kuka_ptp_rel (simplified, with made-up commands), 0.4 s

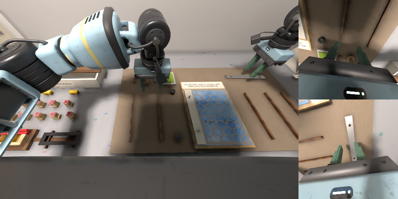R joints 118 58 -79 74 -94 97 -76, 580 -461 63, 0 0 -100, 100 3 0, 36. L joints 118 11 -79 94 -94 100 -97, 479 -9 67, 1 0 -100, -2 100 0, 54. Torso joints 331. Base. Head 0 57. Camera 208 0 398, 54 0 -84, 0 -100 0

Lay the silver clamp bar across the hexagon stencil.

R: PTP_REL {A1 -0.77, A2 -1.47, A3 -0.25, A4 -5.32, A5 -1.11, A6 -1.49, A7 -1.04}
